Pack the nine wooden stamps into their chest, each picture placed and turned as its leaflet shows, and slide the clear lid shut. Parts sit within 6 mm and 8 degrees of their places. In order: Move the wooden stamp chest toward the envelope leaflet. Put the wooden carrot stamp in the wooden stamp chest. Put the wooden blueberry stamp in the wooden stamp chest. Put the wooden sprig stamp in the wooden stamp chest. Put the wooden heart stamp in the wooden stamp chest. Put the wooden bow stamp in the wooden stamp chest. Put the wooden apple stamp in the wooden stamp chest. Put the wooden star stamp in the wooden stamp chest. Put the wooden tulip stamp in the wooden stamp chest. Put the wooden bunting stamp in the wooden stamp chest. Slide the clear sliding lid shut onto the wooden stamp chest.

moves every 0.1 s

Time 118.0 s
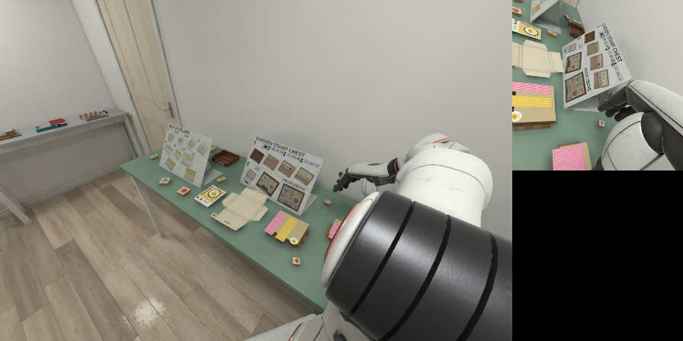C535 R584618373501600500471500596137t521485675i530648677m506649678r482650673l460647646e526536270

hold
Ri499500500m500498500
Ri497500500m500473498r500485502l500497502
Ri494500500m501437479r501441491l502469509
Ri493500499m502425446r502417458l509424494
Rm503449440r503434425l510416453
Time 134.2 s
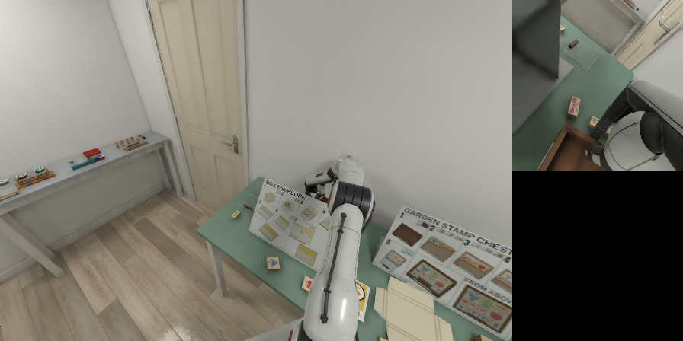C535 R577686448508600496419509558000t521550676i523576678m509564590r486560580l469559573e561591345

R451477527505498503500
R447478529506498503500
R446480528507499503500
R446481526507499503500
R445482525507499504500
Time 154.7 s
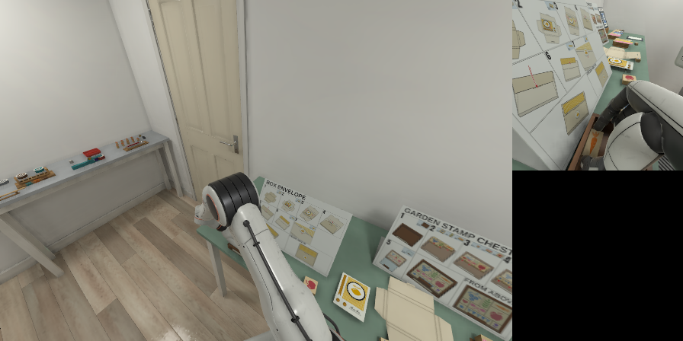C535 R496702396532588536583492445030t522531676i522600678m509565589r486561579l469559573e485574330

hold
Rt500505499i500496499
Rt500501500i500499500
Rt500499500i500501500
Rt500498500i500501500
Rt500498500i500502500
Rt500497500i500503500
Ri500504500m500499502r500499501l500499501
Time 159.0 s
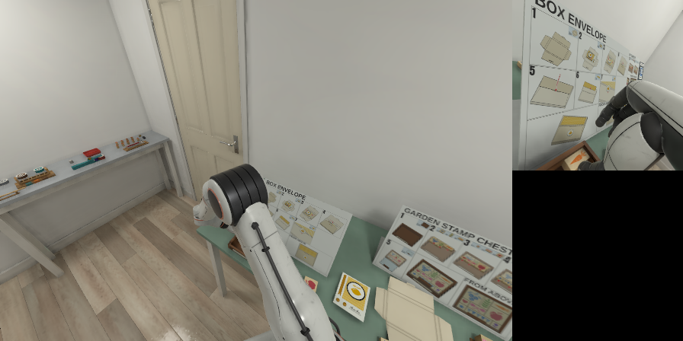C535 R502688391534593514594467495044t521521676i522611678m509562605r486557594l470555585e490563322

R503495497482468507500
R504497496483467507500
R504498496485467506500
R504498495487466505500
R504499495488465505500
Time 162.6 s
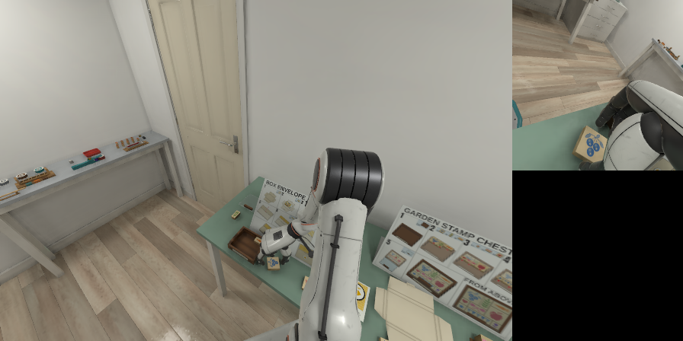C535 R517703365500600500400500496044t521521676i522611678m509562605r486557594l470555585e538551319

R500502499
hold
hold
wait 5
R500499500500501500500t500506500i500495500
Rt500507500
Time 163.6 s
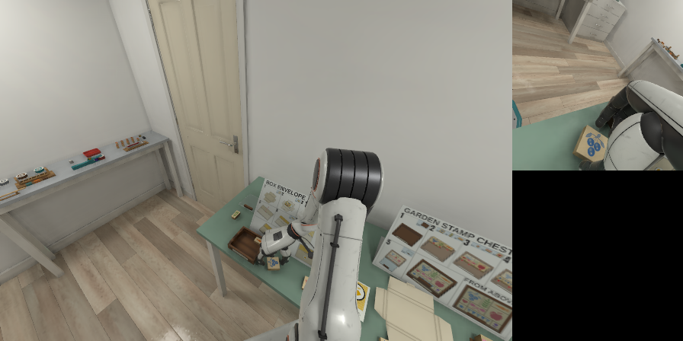C535 R517704365500600500400500497039t521525677i522608678m509562605r486557594l470555585e538551319

Rt500506500i500495500
Rt500504500i500495500
Rt500504500i500495500
Rt500504500i500495500
Rt500504500i500494500
Rt500501500i500497500
Rt500505499i500494499m500500498r500500497l501500498
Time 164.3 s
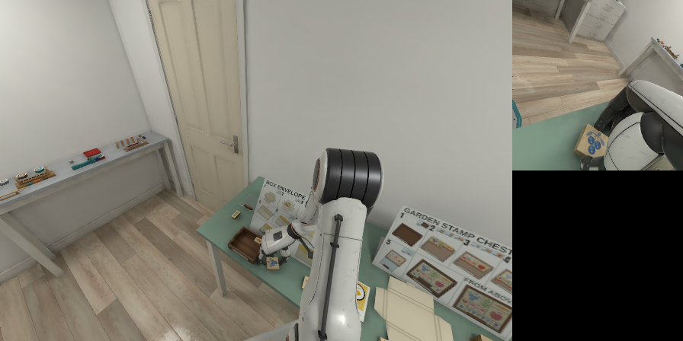C535 R517704365500600500400500497030t521530677i522602679m509562605r486557594l470555585e538551319

Rt501509498i501491498m500499495r500500496l501501496
R500500500t501510498i501490498r500500496
Rt501511498i501489498m500500495r500500496l501501496
R500498499m500500495r500500496l501501497
R499490500500502499500m500500496r500500496l501501497
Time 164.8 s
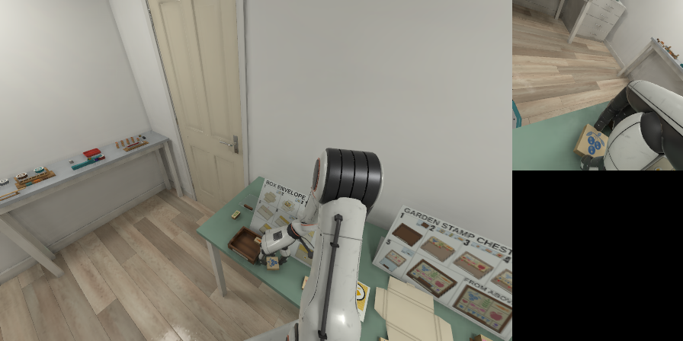C535 R517704365500600500400500497029t521531676i521600678m509561598r486557588l470557579e538551319

R498481502499505498500m500500496r500501496l500501497
R494476507498514495500m500500496r500501496l500501497
R490476512497523492500m500500496r499501496l500501497
R486478516498530491500m500501497r499501496l500501497
R484481519500534492500
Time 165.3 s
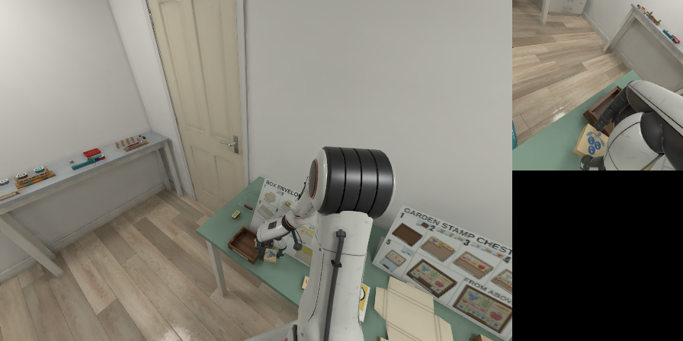C535 R513693370510599494405512529029t521531676i521600678m509561592r486558582l470559574e532543306

R481486521503536494500m500502498r500502498
R478492523505537496500
R477496522507537497500
R477498522509536498500
R477498520509535498500
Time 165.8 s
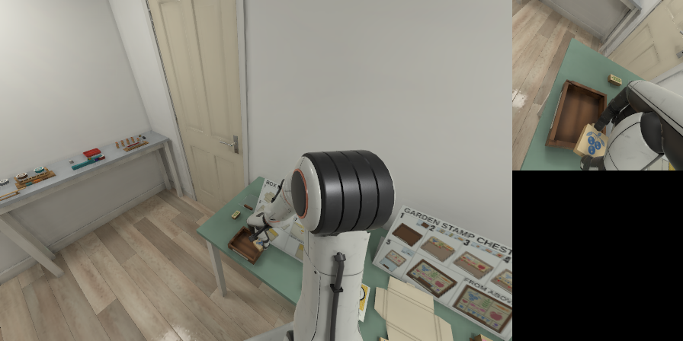C535 R501689383513599493448513585030t521531676i521600678m509563590r486560580l469559573e523540298

R478498518509535498500
R477497517510535498500
R477497515511534498500
R478499513513534499500
R479501510515533500500
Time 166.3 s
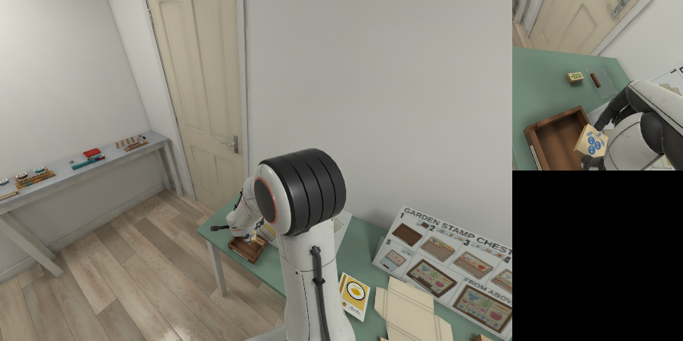C535 R490689391512599501505499600030t521531676i521600678m509563590r486560580l469559573e511543302

R481502508516530501500
R484503505515524501500
R489504503512517501500
R493504501509512501500
hold
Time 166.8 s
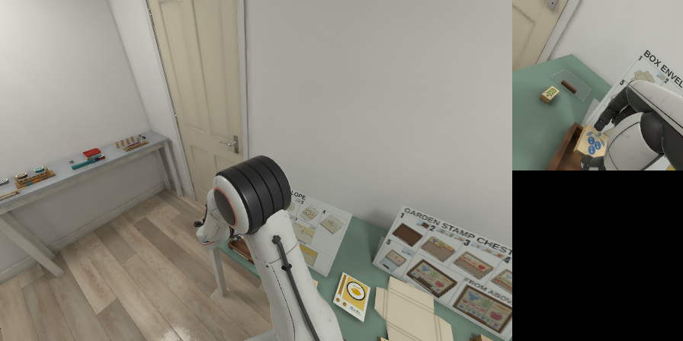C535 R482691396514597521552475582030t521531676i521600678m509563590r486560580l469559573e496551308

R500500500501501500500
hold
hold
R501500499
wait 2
R502500499
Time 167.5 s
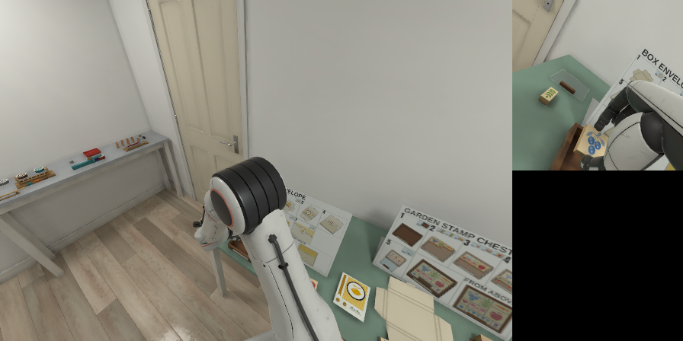C535 R481691396514597522552474581030t521531676i521600678m509563590r486560580l469559573e495551309

Rt500511498m500501499r499501499
hold
hold
R500500500500501500500
R499502501
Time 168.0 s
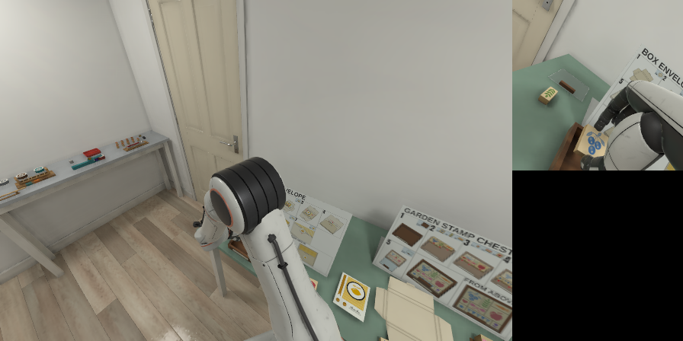C535 R481691396514597522553474581030t521531676i521600678m509564589r485560580l469559573e495551309

R498503501
R499504500501500500500
R500507500
R500511499
R500512500
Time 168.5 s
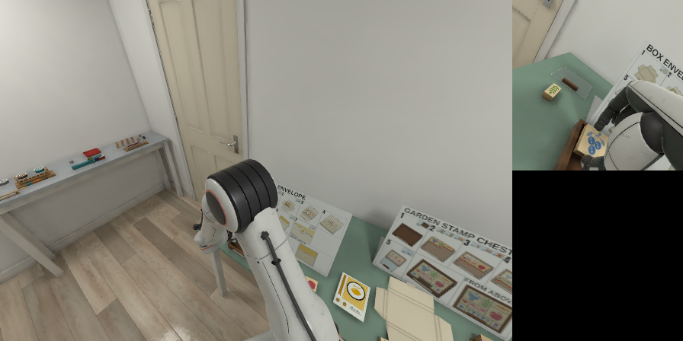C535 R481696397515596522553473581030t521531676i521600678m509564589r485560580l469559573e492554312

R501511500
R501509499
R501508499
R500505499
R500502500
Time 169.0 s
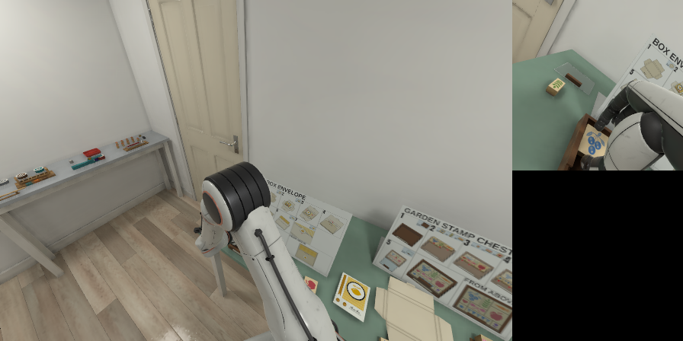C535 R480701397515596522553473581030t521531676i521600678m509564589r485560580l469559573e490557315

hold
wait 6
Rt500505499i501495499
Rt500501500i500499500
Rt500499500i500501500
Rt500498500i500501500
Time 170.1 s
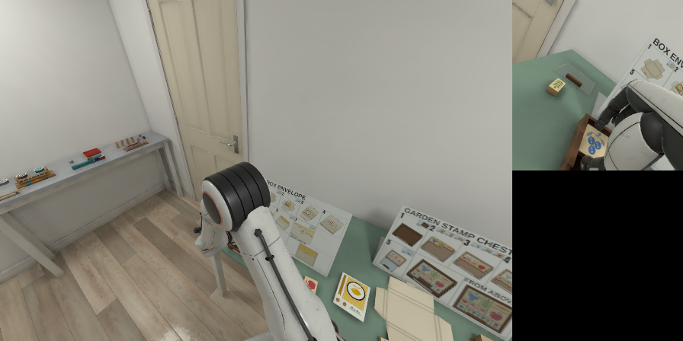C535 R480701397515596522553473581032t521530676i521602678m509564589r485560580l469559573e490557315

Rt500498500i500502500
Rt500497500i500503500
Rt500497500i500504500m500500501r500500501l500500501
Rt500498500m500499507r501496504l501498505
Rt501499500m500499508r500497509l500498504
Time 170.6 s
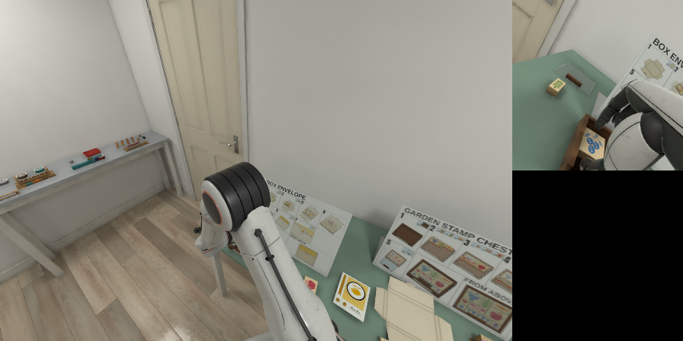C535 R480701397515596522553473581037t520526676i521606678m509564591r486559581l469558574e490557315

Rm500500508r500500506l501496505
R501497499502500499500m500499507r500501505l501498504
R501495496505500497500r500500503
R502496497506500497500m500499503r500500503l500501503
R504499502505500497500m500499503r500500503l501500502
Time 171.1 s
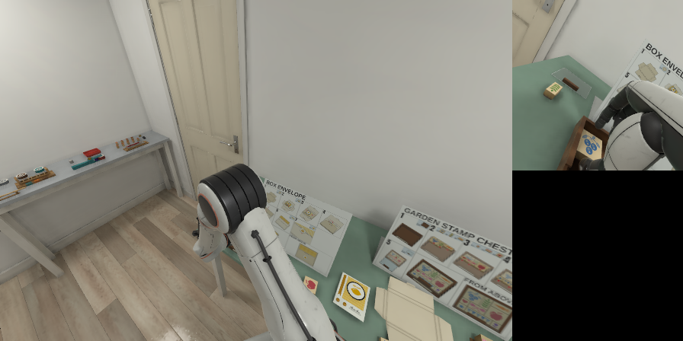C535 R481700397518595528552467579037t521526676i521607678m509562602r486558590l469555581e488558314

R506501506l501500503
R506500507r500499502
R506499506
R505499505501500500500
R504499505
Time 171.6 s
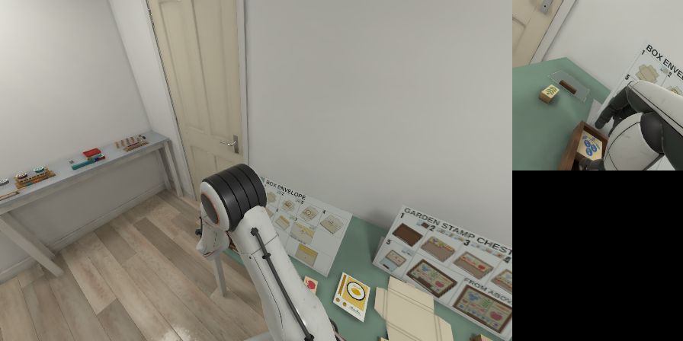C535 R483700401519593530551465578037t521526676i521607678m509561604r486557593l470555584e488559317

R504499504
R503499502
R502499501t500501500
R501498500
R500496498
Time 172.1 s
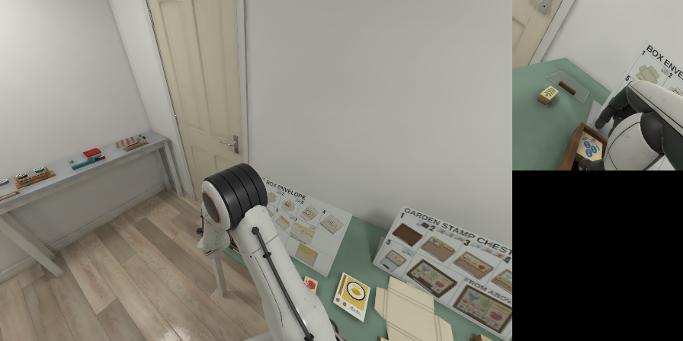C535 R484700402519593530551464578038t521525676i521607678m509561604r486557593l470555584e489560317

R500492497t500502501
R500487497
R500488498t500501500m499501501l500500501
hold
hold
Rt500499500
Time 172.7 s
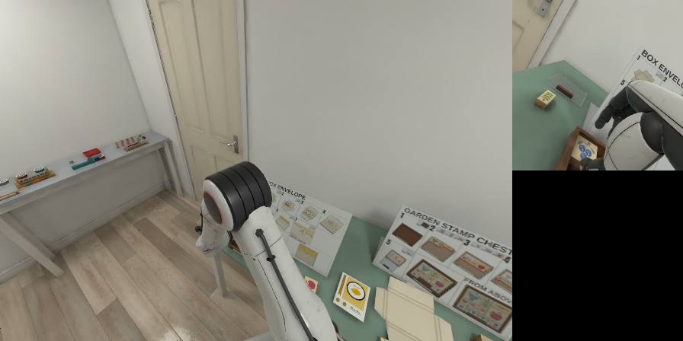C535 R484696401519593530551464578037t522527677i521607678m508562605r486557593l470555585e490557314

hold
R500494500t500495500i500504500
R498486502499500500500t500495500
R492482510496500501500
R481484523491500502500
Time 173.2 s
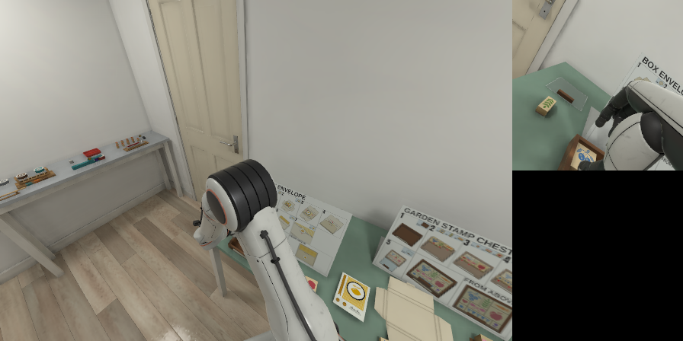C535 R480690404518595526552468579043t521522677i521611678m508562605r486557593l470555585e492555313

R476491538488500504500i500501500
R476499551486499506500
R482504555486498507500
R489507551489498509500
R497509540493499510500
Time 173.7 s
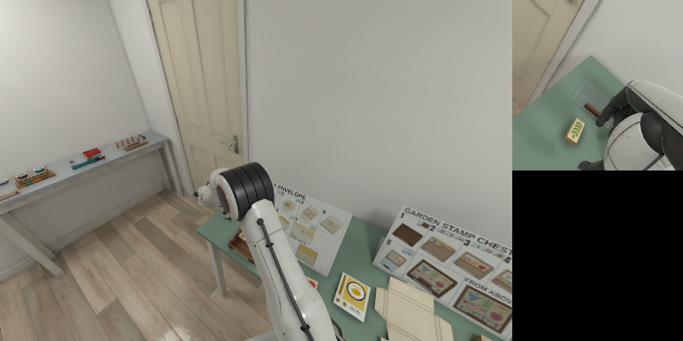C535 R469692429507600503552494585044t522522677i522612678m508562605r486557593l470555585e493564325

R504509528496500509500
R506506515499501506500
R504501506
hold
hold
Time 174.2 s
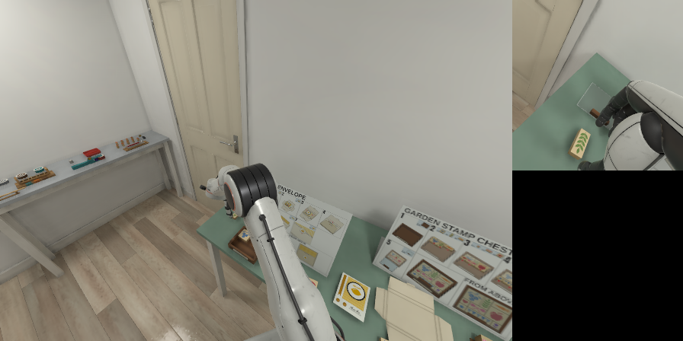C535 R470695435500600500553500585044t522522677i522612678m508562605r486557593l470555585e496568331

hold
R499505502
R498511506
R498514507500501500500
R499513506
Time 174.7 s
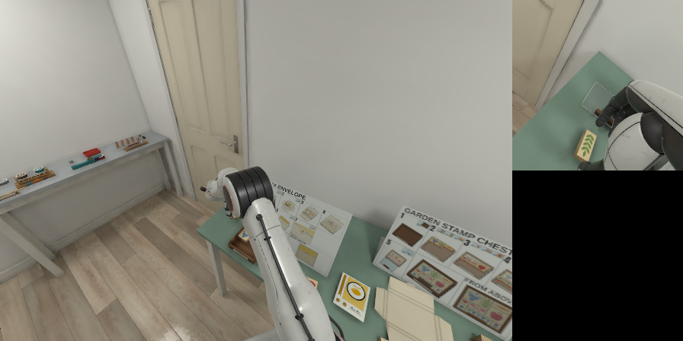C535 R469700438500600500554500584044t522522677i522612678m508562605r486557593l470555585e494572333

R500512503
R501510500
R500506500
R500504499
hold
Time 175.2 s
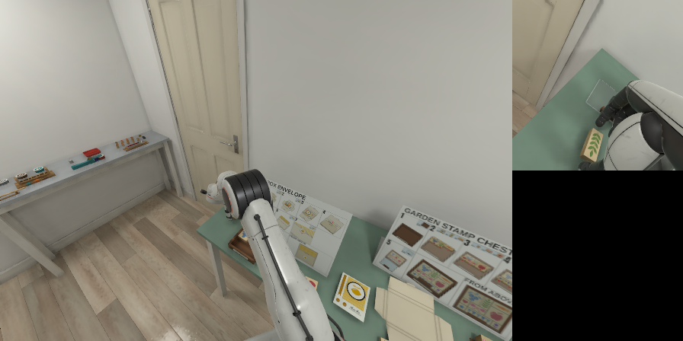C535 R469704438500600500554500584044t522522677i522612678m508562605r486557593l470555585e493575336

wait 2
R501499500
Rt500504500i500497500
R502499499t500506500i500495500
Rt500506500i500494500
R501498499t500505500i500494500
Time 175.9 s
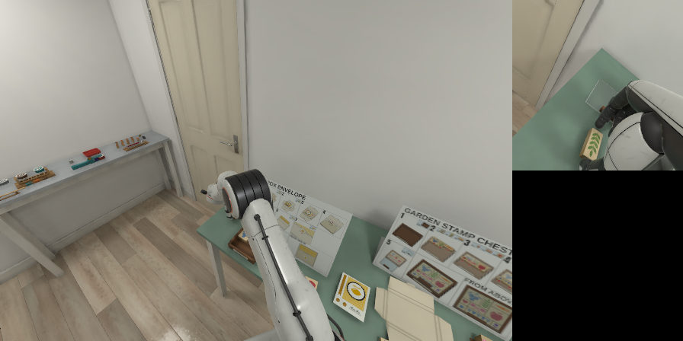C535 R469704438500600500554500584037t522527677i522607678m508562605r486557593l470555585e493575336

Rt500505500i500494500
Rt500504500i500494500
Rt499505500i499494500
Rt500502499i500497499
Rt500505499i500494499m500500498r500500499l500501498
Rt501509498i501490498m501500495r500500496l501501496
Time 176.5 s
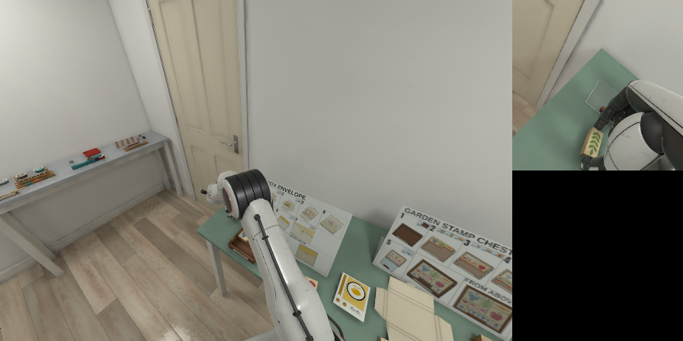C535 R469704438500600500554500584030t521531677i522602678m508562605r486557593l470555585e493575335

Rt501510498i501490498r500500496
Rt501511498i501490498m500500495r500500496l501501496
Rm500500496r500500496l501501497
R501497499m500500496r500501496l501501497
R501490499500498500500m500500496r500501496l500501497
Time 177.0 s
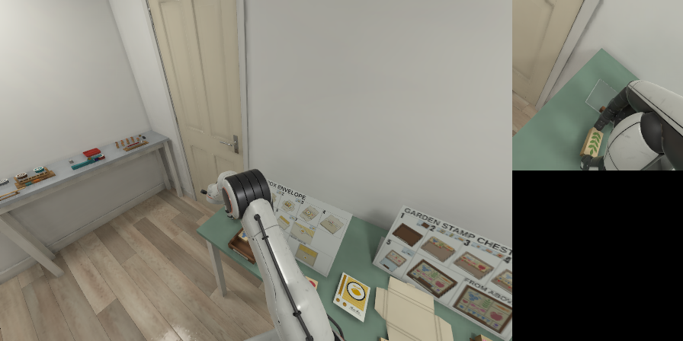C535 R469704438500600500554500584029t521531676i522601678m509562597r486557586l470557578e493575335

R501483498500494499500m500500496r500501496l500500497
R501480495501485497500m500500496r499501496l500501497
R500479492502476495500m500500496r499501497l500501497
R501482488502470494500
R501485486501466493500m500502498r500502498l500501498
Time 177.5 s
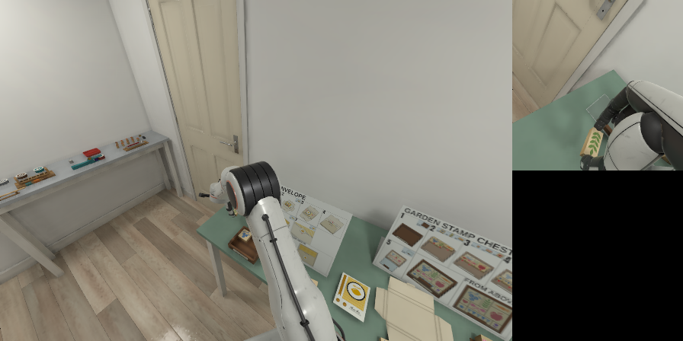C535 R469694435507600504522495597029t521531676i522601678m509562590r486559581l469559573e498564329

R502489484500464494500
R502491483499463494500
R504493481499464494500
R504494480500464495500
R505497479499465495500
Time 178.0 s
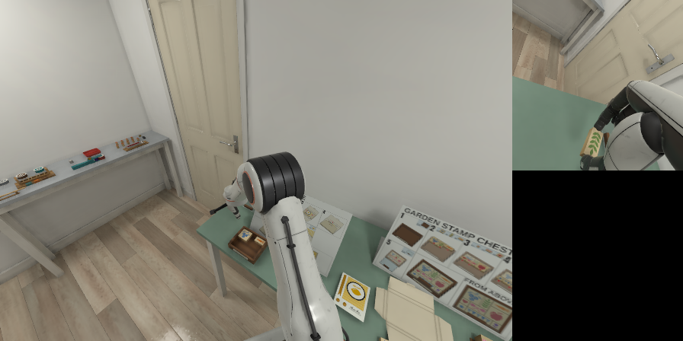C535 R470689426516598513453496588030t521531676i522601678m509564589r486560580l469560572e507555322

R506499478499465495500
R507500476499464495500
R508500476500465495500
R510501475500464495500
R511500476499464495500
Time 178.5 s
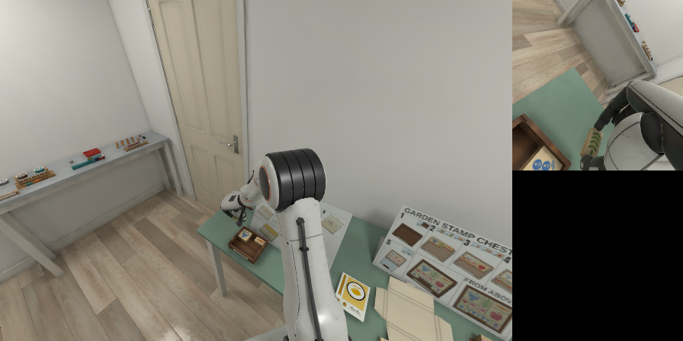C535 R474689415515596525408504539030t521531676i522601678m509564589r486560580l469560572e515551319

R513501476498463494500
R514501477497464493500
R515502477496464492500
R515501477495464490500
R516502478493465488500
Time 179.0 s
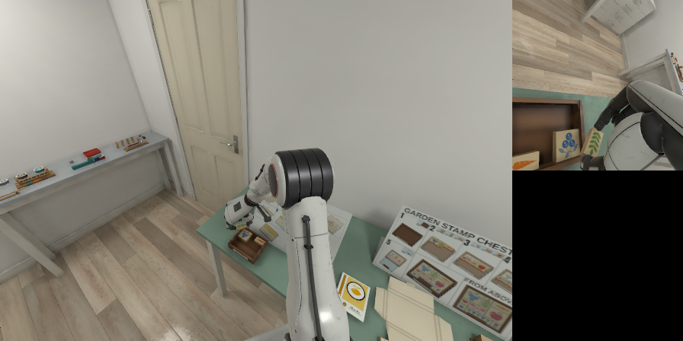C535 R480689402509595531406518470030t521531676i522601678m509564589r486560580l469560572e518552321

R517502479492467488500
R516503481492470488500
R513503484493474488500
R509502489494480490500
R507502493496487493500
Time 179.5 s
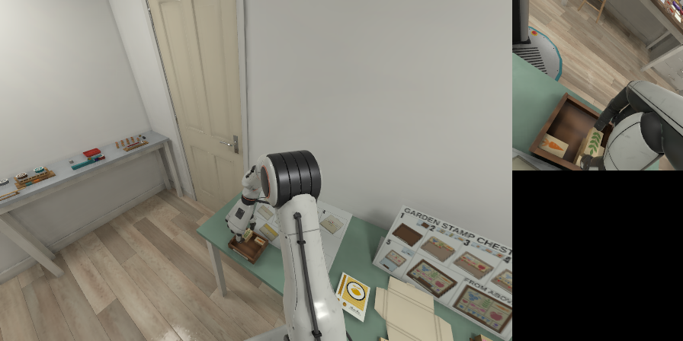C535 R488691392512596526438528427030t521531676i522601678m509564589r486560580l469560572e514556325

R504501496498493495500
hold
hold
R500500499499501500500
hold
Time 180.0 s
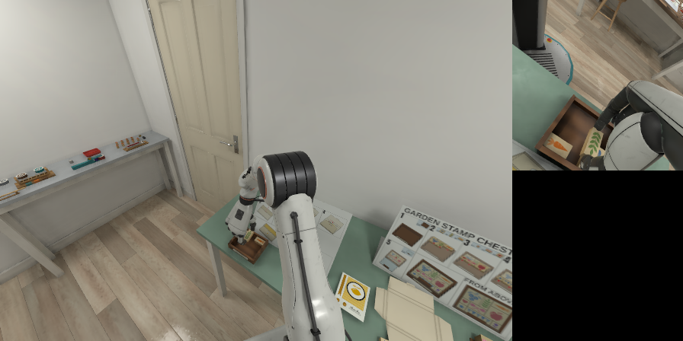C535 R489691391516596524446529421030t521531676i522601678m509564589r486560580l469560572e513557326

R501499500
hold
R501500497498500502500
R501502495496500503500
R502503495495500503500
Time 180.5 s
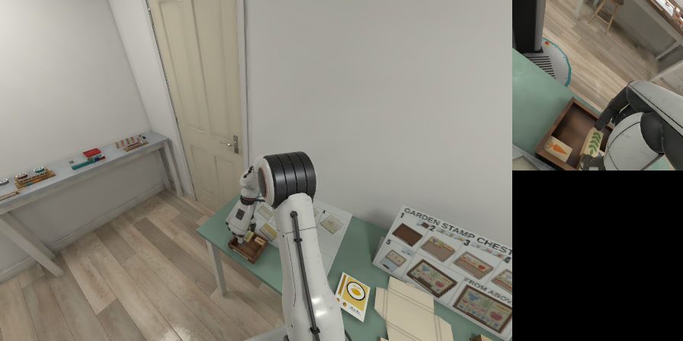C535 R489691390514597521445526420030t521531676i522601678m509564589r486560580l469560572e514557327

R502504496496500502500
R501507497
R500511498
R500512499
R501511499
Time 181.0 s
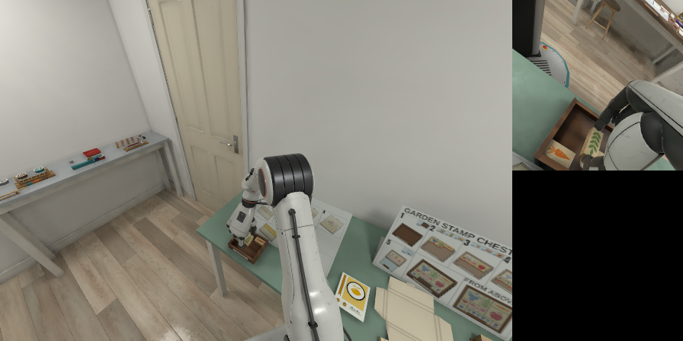C535 R490697389512598517445521419030t521531676i522601678m509564589r486560580l469560572e514560330

R501508499
R501507500
R500505500
hold
R500500499
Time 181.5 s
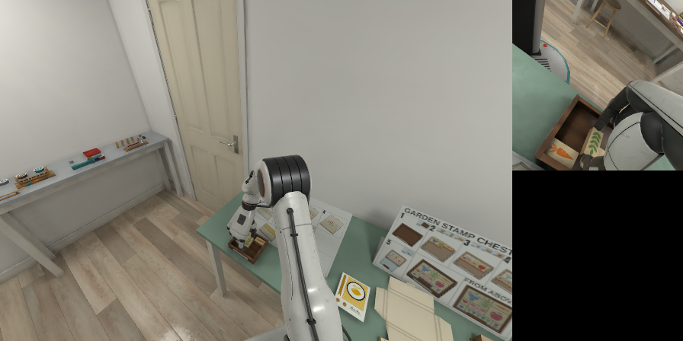C535 R489700389512598517445521419030t521531676i522601678m509564589r486560580l469560572e513562332

hold
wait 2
Rt500506499i500494499
Rt500501500i500499500
Rt500499500i500501500
Rt500498500i500501500
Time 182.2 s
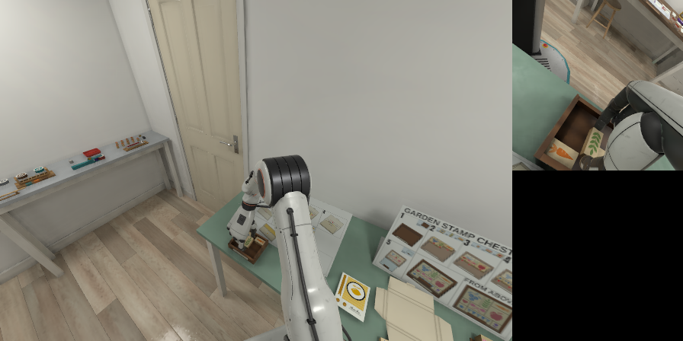C535 R489700389512598517445521419032t521530677i521602678m509564589r486560580l469560572e513562332

Rt500498500i500502500
Rt500498500i500502500
Rt500498500i500504500m500499503r500499502l500499502
Rt500498500m500499508r500499505l500498505
Rm500499508r500499505l501496506
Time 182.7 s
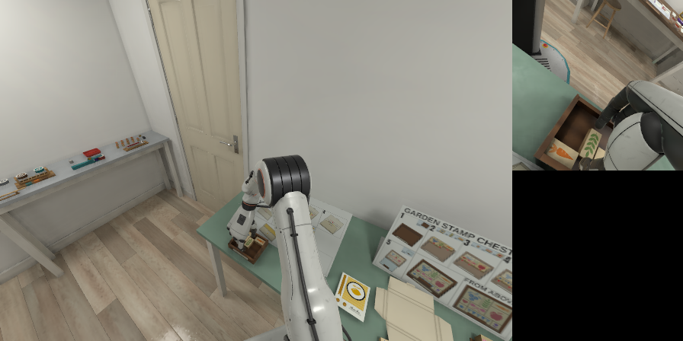C535 R489700389512598517445521419037t521527676i521607678m509563595r486559583l469558576e513562332

Rm500500509r500498509l501498507
R500498499501500499500m500499507l500500505
R500496497504500497500m500499506r500499506l500501504
R501497497507500495500
R502499501509500495500r500500502l501500502
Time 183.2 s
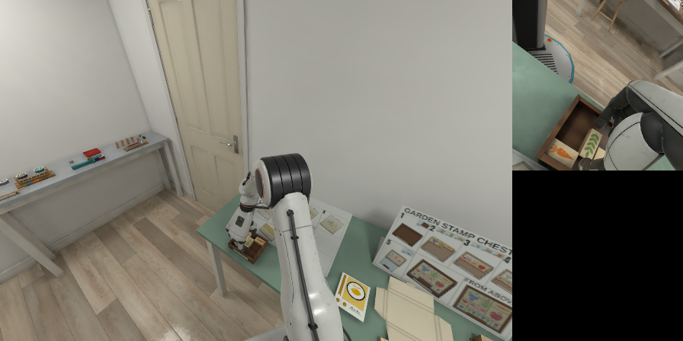C535 R490700389517596524446530421037t521527676i521607678m509562605r486557593l469557583e512560329

R504500505508500495500l501499501
R505500506505500497500l501499501
R506499506503500498500
R506499506
R505499506500500500500
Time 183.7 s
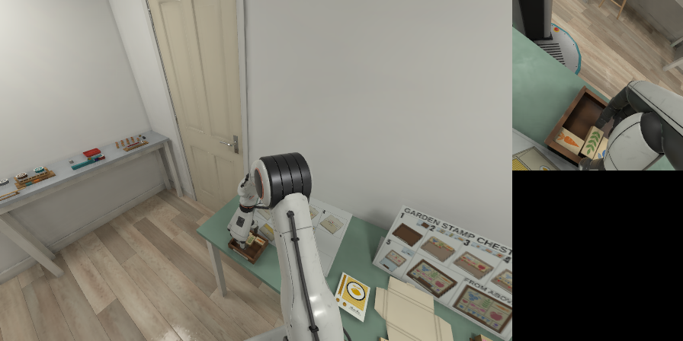C535 R493700393521593531448537423037t521527677i521607678m509562605r486557593l470556584e512558327

R505500505498500502500
R504500504
hold
R500498499
R499496497i500499500
